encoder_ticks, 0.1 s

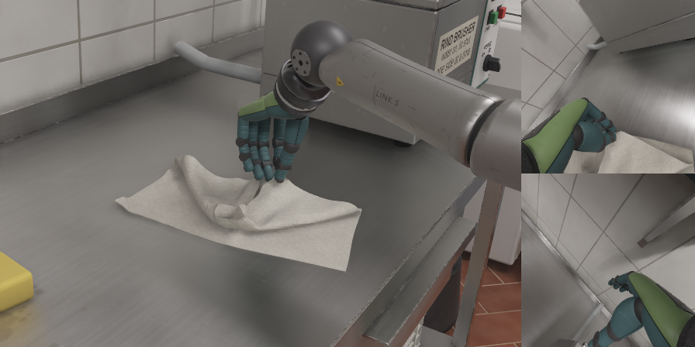R joints 98 16 -68 73 -120 93 -130, 663 -40 1239, 0 0 -100, 100 2 0, 96, tips 15 -12 123, 21 106 124, 4 106 125, -13 107 122, -28 104 102. L joints 24 59 -30 109 73 -60 -19, 491 273 906, 1 0 -100, -67 74 -1, 0, tips 16 -41 125, 22 -53 126, 4 -48 126, -13 -47 122, -28 -49 110. Camera 288 1147 1313, 23 -88 -42, -96 -28 7
3161,2229,1271,2883,683,3103,572,96,15,-12,123,21,106,124,4,106,125,-13,107,122,-28,104,102,2317,2721,1703,3290,2879,1366,1837,0,16,-41,125,22,-53,126,4,-48,126,-13,-47,122,-28,-49,110

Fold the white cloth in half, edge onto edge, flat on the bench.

3161,2229,1271,2883,683,3102,572,96,15,-12,123,21,106,124,4,106,125,-13,107,122,-28,104,102,2331,2688,1683,3267,2852,1359,1844,0,17,-55,120,21,-44,122,5,-43,123,-13,-47,122,-28,-49,110
